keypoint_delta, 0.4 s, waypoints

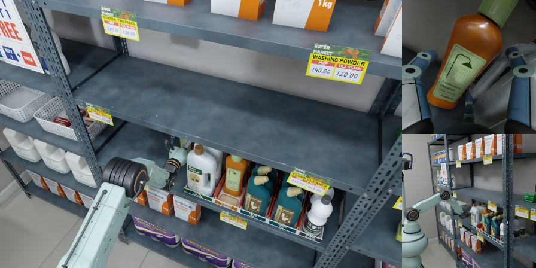R -56 937 947, 38 0 93, 93 1 -38, 139, tips 0 -71 146, 70 40 147, -70 40 147. Base. Camera 1071, 0 69 72, 100 0 0

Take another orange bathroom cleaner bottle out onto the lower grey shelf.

R442495362512499499500499495t500499500i500500500m500500500 B500500500
